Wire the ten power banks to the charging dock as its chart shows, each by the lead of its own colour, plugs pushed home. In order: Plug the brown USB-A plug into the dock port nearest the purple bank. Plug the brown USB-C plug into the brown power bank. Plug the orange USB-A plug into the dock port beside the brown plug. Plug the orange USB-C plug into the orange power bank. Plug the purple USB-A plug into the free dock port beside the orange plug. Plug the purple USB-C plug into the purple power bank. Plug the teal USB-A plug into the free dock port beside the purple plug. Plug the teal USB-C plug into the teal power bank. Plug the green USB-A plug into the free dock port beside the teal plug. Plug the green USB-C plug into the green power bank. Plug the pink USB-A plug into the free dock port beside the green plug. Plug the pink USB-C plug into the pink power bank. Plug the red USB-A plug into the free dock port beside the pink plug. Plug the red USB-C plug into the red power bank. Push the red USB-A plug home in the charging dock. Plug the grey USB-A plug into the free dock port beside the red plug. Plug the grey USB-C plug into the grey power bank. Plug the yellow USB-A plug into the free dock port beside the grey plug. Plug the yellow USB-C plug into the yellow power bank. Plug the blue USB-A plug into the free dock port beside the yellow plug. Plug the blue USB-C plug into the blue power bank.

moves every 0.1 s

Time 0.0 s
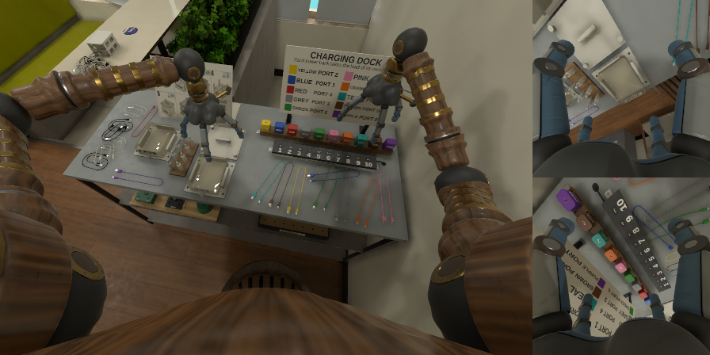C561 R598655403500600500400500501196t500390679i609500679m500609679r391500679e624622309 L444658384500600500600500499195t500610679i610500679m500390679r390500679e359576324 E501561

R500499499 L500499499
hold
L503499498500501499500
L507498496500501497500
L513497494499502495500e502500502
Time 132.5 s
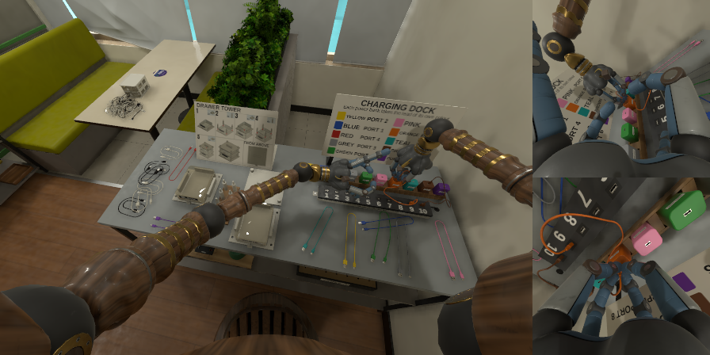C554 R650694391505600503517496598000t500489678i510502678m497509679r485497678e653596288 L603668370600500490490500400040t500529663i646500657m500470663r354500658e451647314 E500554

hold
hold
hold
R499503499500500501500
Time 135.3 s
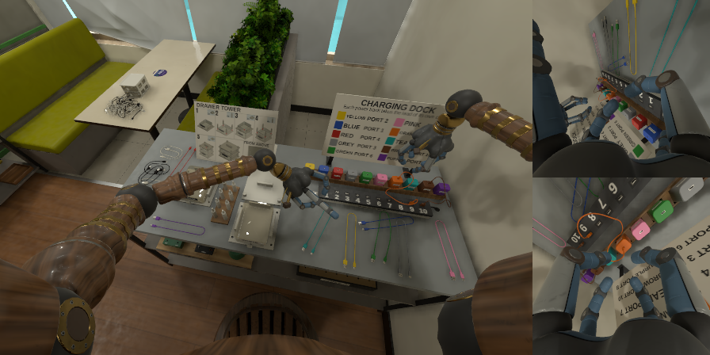C554 R649663388506600503517496598056t500462679i538500679m500538679r462500679e659579282 L549680353579557477439566456023t500522662i645500658m500479662r355500658e400632323 E500554

R489437487499498502500e506470493 L454500487522522508500e476473510
R478441490499495504500e503474497 L453499488521523508500e477472509
R468446493499493507500e500479502 L453498488520524508500e478471509
R460449495499491508500e498483507 L454497489519525507500e479471508
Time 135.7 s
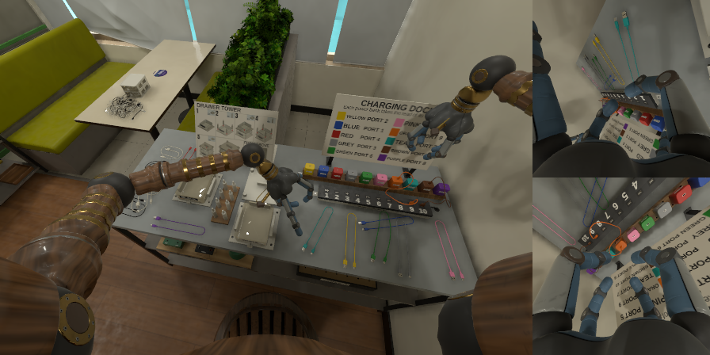C554 R641637384500600503511497599056t500462679i538500679m500538679r462500679e662567279 L529680348564573475425566500024t500522663i646500657m500479663r354500657e388621325 E500554

R456451496499490509500e497486509 L454496489519525507500e479470507
R454452497500490510500e496487511 L454494489518526507500e480469506
R454452496500489510500e495489513 L454493489517526507500e480467505
R454451496501489510500e494489514 L454492490516526507500e481466504
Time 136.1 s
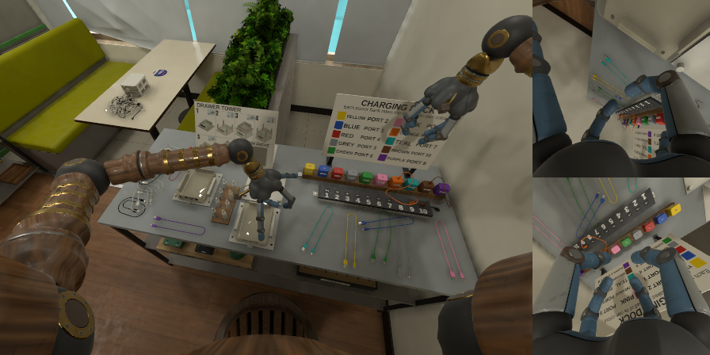C554 R621616382487599502496497600056t500462679i538500679m500538679r462500679e661560281 L509679343547585476428553546024t500522663i646500657m500478663r354500657e377608326 E500554

R454451496501490510500e493489515 L454490490516527507500e481465503
R454452497501490509500e492490517 L453489490515528507500e481466501
R454452497502489509500e491491519 L453488491514528507500e482464500
R454452497502489510500e491491519 L452487492513528508500e482461499
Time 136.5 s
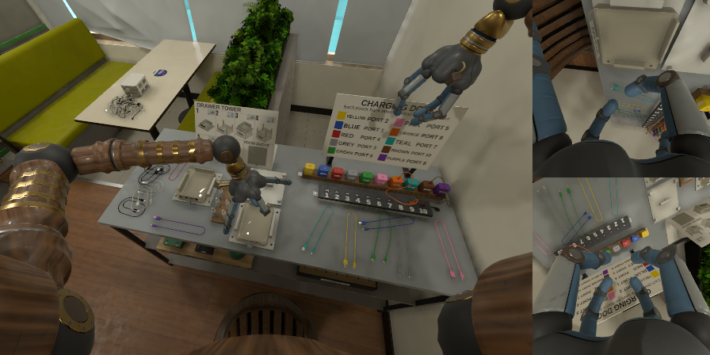C554 R604598381476597502483494598056t500462679i538500679m500538679r462500679e659554286 L491675340533593481447535577024t500522663i646500657m500478663r354500657e367593325 E500554

R454452496502490510500e490491520 L452485491513528509500e483459498
R454452496503490510500e489491521 L452483491512528509500e484459496
R454452496503490510500e488491521 L451482492511528509500e483459492
R454451496504490510500e486491523 L452481492510528509500e484459489
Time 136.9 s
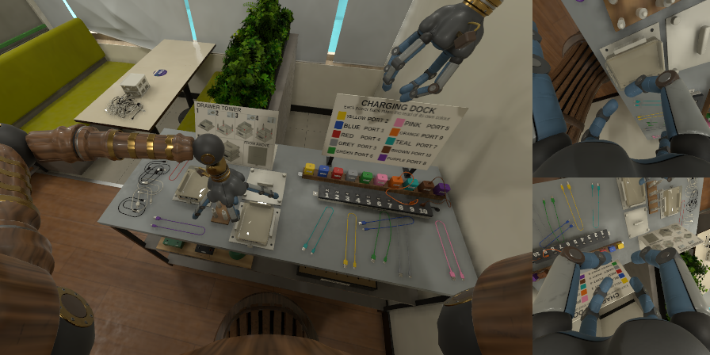C554 R585577380463593501469486594056t500462679i538500679m500538679r462500679e655549293 L470669337515598490481513597024t500522663i646500657m500478663r354500657e358576321 E500554

R454452497504491510500e485492524 L455482493508526509500e487459489
R454452497504491510500e484491524 L465486495506520508500e491468492
R454452497504491510500e482490525 L476490497504513506500
R454452497505491510500e481490525 L488495498502506503500
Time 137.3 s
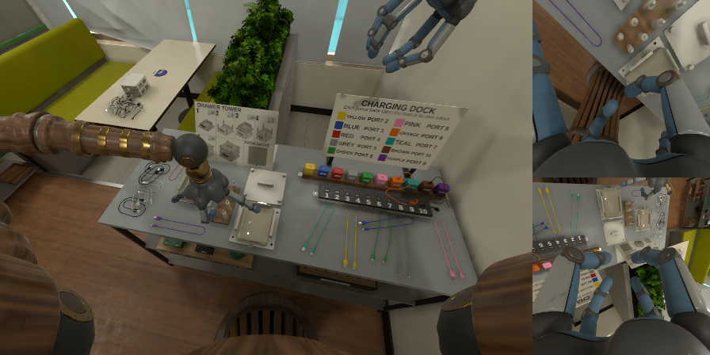C554 R563554379449586501458475587056t500462679i538500679m500538679r462500679e649544302 L452662335501600500516500599024t500522663i646500657m500478663r354500657e353562316 E500554

R454452497506491511500e480490525 L496498499
R454452496506491511500e479489524 L499499499500500501500
R454452496506491510500e477490525
R456453496506492510500e476488524
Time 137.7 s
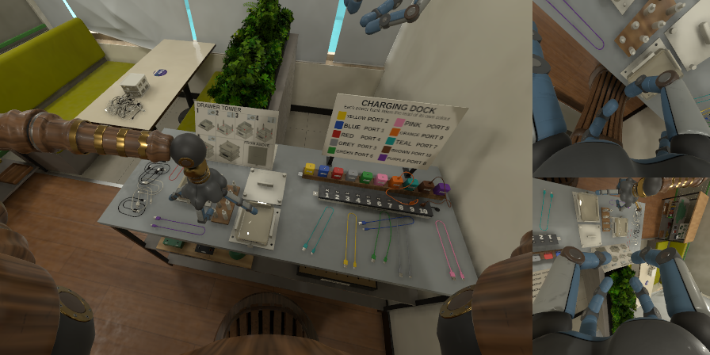C554 R545535378439579500452463580056t500462679i538500679m500538679r462500679e640538311 L451662335500600500518500598024t500522663i646500657m500478663r354500657e353561316 E500554

R458456496506493509500e477488521
R467466497505495508500e481493518
R478477497503496506500
R490488498502498504500
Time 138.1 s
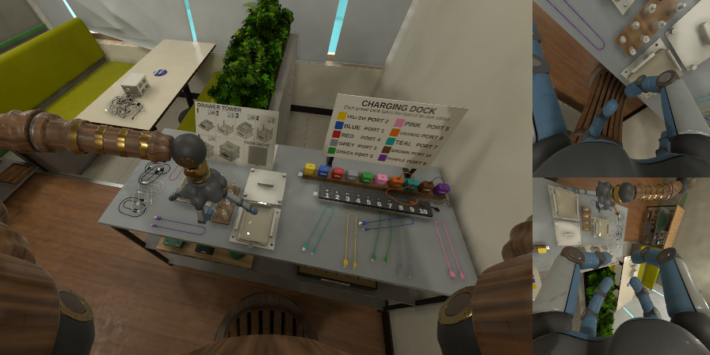C554 R529518377430572499449451571056t500462679i538500679m500538679r462500679e633534318 L451662335500600500518500598024t500522663i646500657m500478663r354500657e353561316 E500554

R497496499
hold
hold
hold
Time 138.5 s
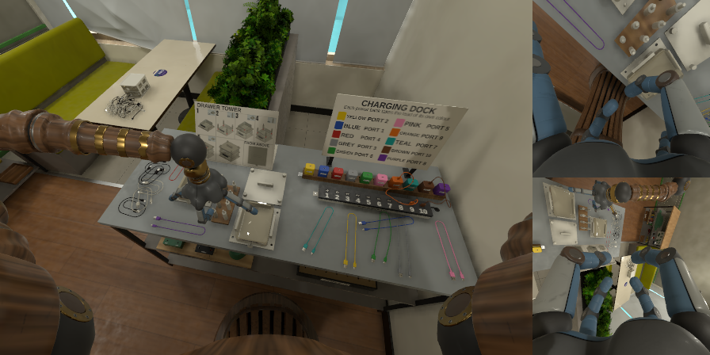C554 R528517377429571500450450571056t500462679i538500679m500538679r462500679e633534318 L451662335500600500518500598024t500522663i646500657m500478663r354500657e353561316 E500554

hold
L500500499
R500499497
hold
hold
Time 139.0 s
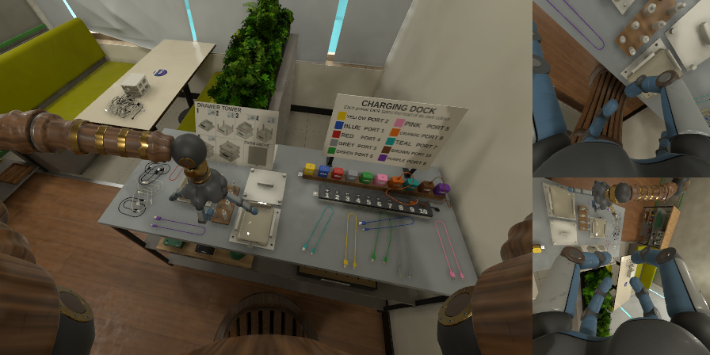C554 R528517376429570500450450571056t500462679i538500679m500538679r462500679e633534318 L451662335500600500518500598024t500522663i646500657m500478663r354500657e353561316 E500554

hold
hold
B501505500
B503514500
B505524499
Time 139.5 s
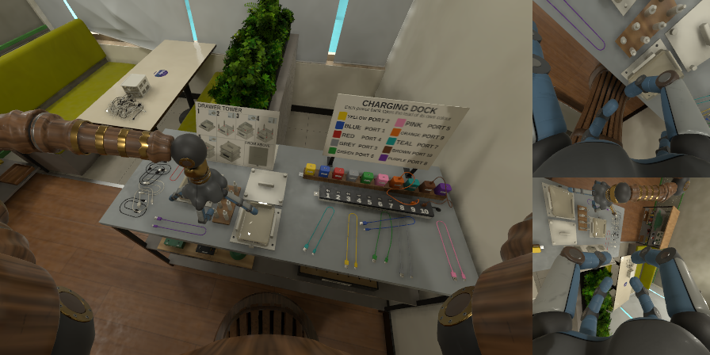C554 R528517377429570500450450571056t500462679i538500679m500538679r462500679e631534319 L450662335500600500518500598024t500522663i646500657m500478663r354500657e351561317 E500554

B507534499
B508543500
B510550499
B511556499
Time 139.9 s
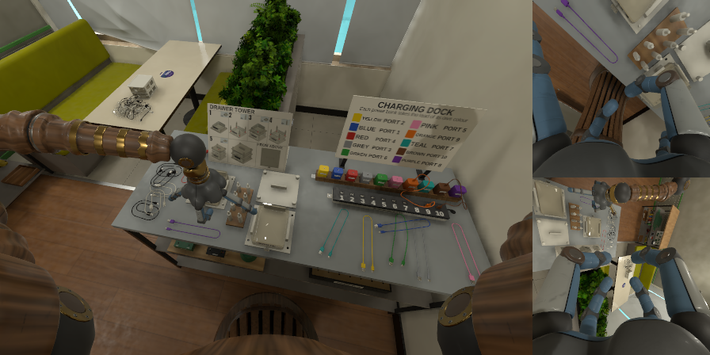C554 R527517377429570500450450571056t500462679i538500679m500538679r462500679e632534319 L450662335500600500518500598024t500522663i646500657m500478663r354500657e352561316 E500554

B512560498
B512561498
B512561499
B512559499
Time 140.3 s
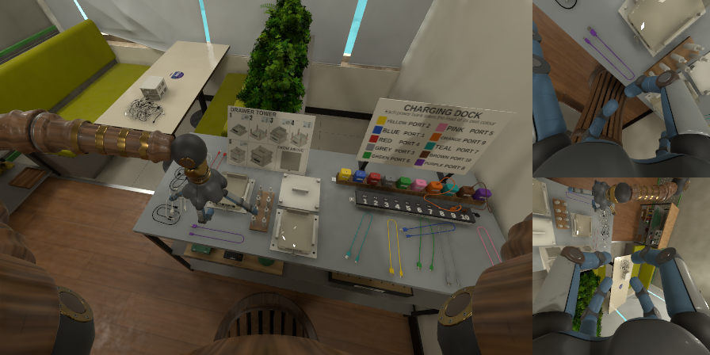C554 R528517377429570500450450571056t500462679i538500679m500538679r462500679e633534318 L451662335500600500518500598024t500522663i646500657m500478663r354500657e353561316 E500554

B512556499
B510551499
B509544499
B507535499
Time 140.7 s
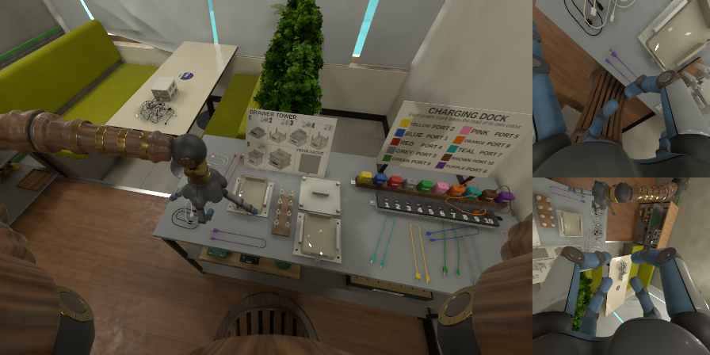C554 R528517376429571500450450571056t500462679i538500679m500538679r462500679e634534318 L452662334500600500518500598024t500522663i646500657m500478663r354500657e355561316 E500554

B505526500
R506500498 B503516500
hold
hold
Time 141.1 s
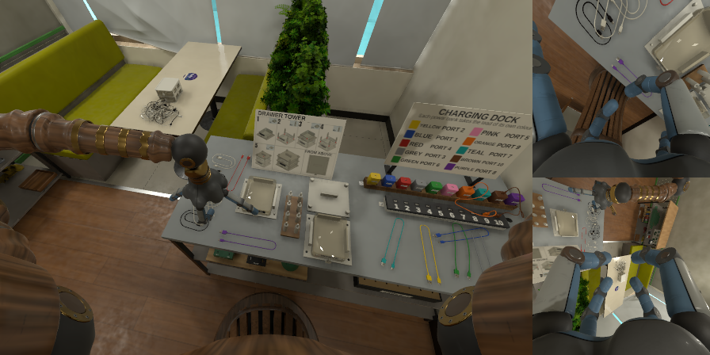C554 R529517376429571500450450571056t500462679i538500679m500538679r462500679e635535318 L452662334500600500518500598024t500522663i646500657m500478663r354500657e355561316 E500554

hold
hold
hold
hold
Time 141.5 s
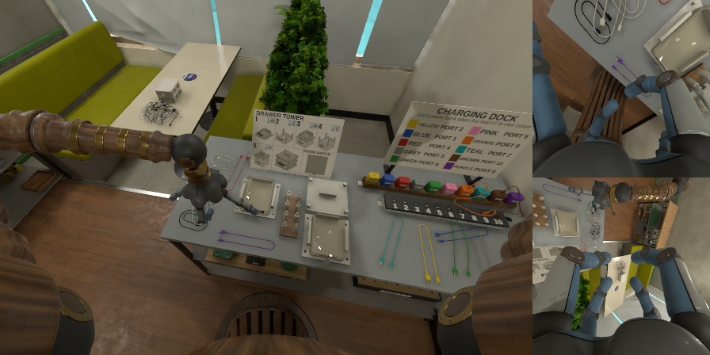C554 R528517377429570500450450571056t500462679i538500679m500538679r462500679e632534318 L451662335500600500518500598024t500522663i646500657m500478663r354500657e353561316 E500554

hold
hold
hold
L501501499
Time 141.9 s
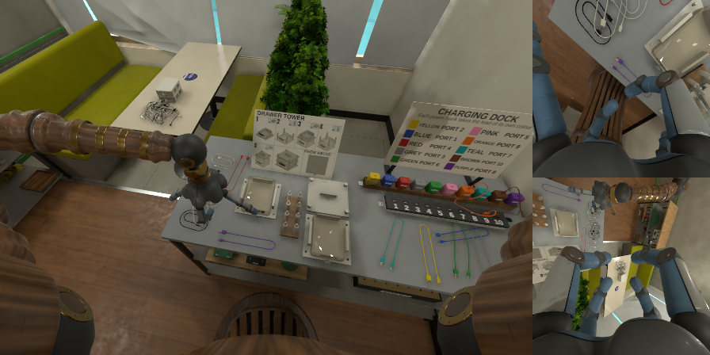C554 R528517377429571500450450571056t500462679i538500679m500538679r462500679e633534318 L451662335500600500518500598024t500522663i646500657m500478663r354500657e353561316 E500554

L500507499
L500516498
L500530498
L500542498
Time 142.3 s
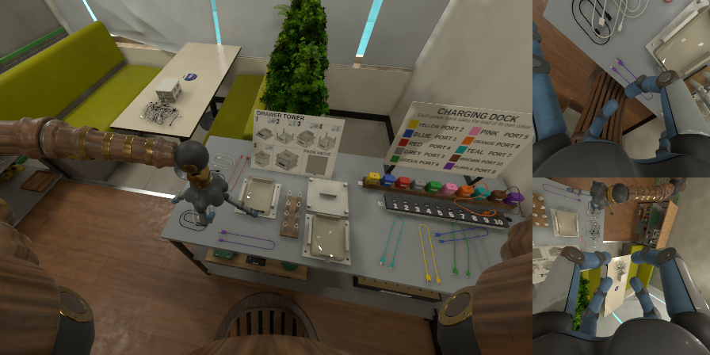C554 R528517377429570500450450571056t500462679i538500679m500538679r462500679e633534318 L451670335500600500518500598024t500522663i646500657m500478663r354500657e354567317 E500554

L499547498
L499548498
L500548498
L500545498
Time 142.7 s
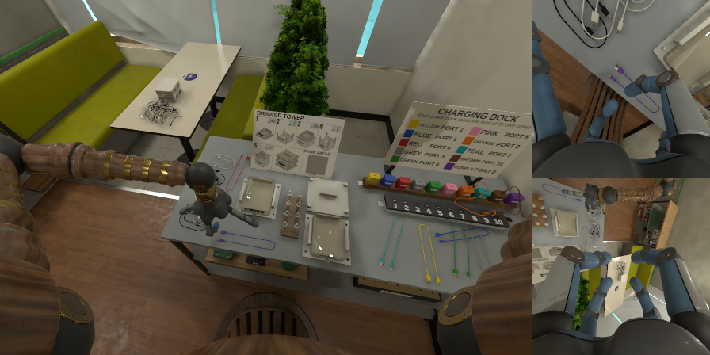C554 R528517377429571500450450571056t500462679i538500679m500538679r462500679e633534318 L451691334500600499518501598024t500522663i646500657m500478663r354500657e356581318 E500554

L500533498
L500521498
L499510498
hold
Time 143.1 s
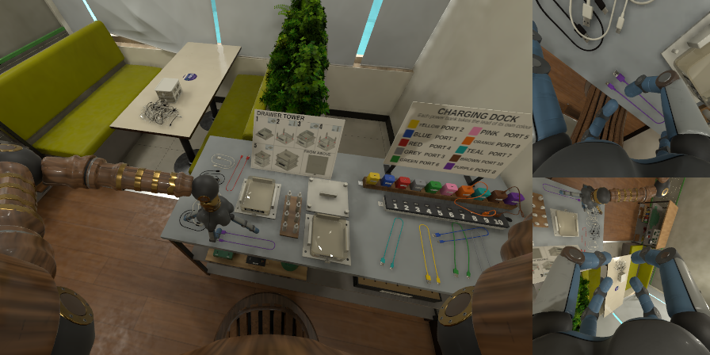C554 R528517376429571500450450571056t500462679i538500679m500538679r462500679e633534318 L451702334500600500518500598024t500522663i646500657m500478663r354500657e358589317 E500554

L500499499
hold
hold
hold
hold
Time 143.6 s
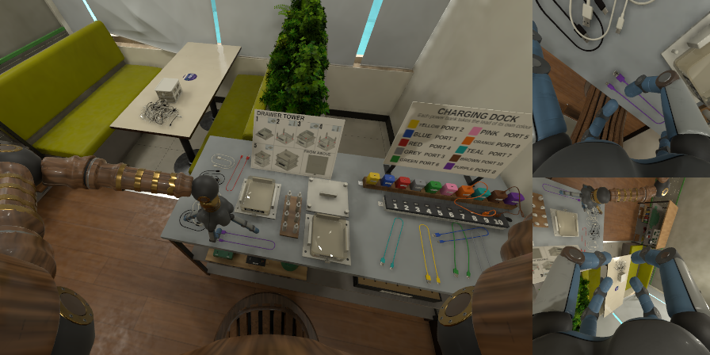C554 R528517377429570500450450571056t500462679i538500679m500538679r462500679e633534318 L451702334500600500518500598024t500522663i646500657m500478663r354500657e358589317 E500554

L498506500
L496513500
L494520500
L492524500
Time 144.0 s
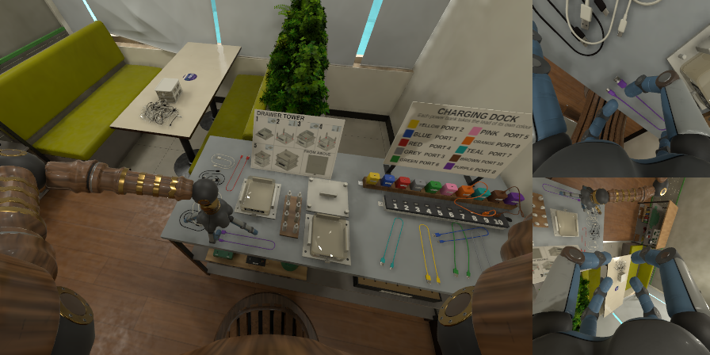C554 R528517377429570500450450571056t500462679i538500679m500538679r462500679e633534318 L449709334500600500518500598024t500522663i646500657m500478663r354500657e358591316 E500554

L493525500
L496522500501499500500
L499517499
L500512499
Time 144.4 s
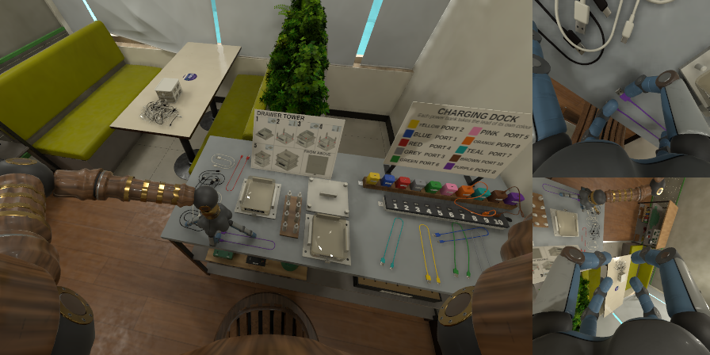C554 R528517377429571500450450571056t500462679i538500679m500538679r462500679e633534318 L448718335500600500517500599024t500522663i646500657m500478663r354500657e359597315 E500554

L500508499
L500505499
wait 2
Lm499498502
hold
Lm499497503
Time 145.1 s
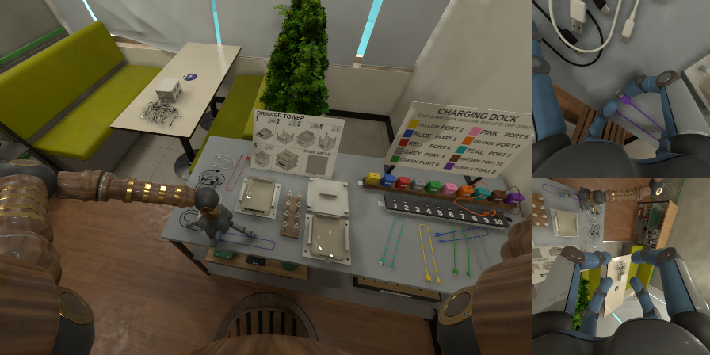C554 R528517377429570500450450571056t500462679i538500679m500538679r462500679e633534318 L448720335500600500517500599022t500522663i646500657m500480661r354500657e359598315 E500554

hold
Lt500497500m500500502
Lt500495500m500503501
hold
Lt500495500m500503501
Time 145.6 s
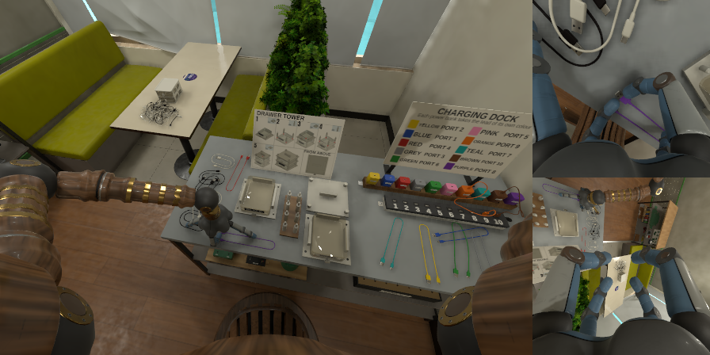C554 R528517377429570500450450571056t500462679i538500679m500538679r462500679e633534318 L448720335500600500517500599015t500517663i646500657m500483662r354500657e359598315 E500554

Lt500495500m500503501
Lt500495500m500503501
Lt500500499m499499501
Lt500498497i497500502m499504497r503500502
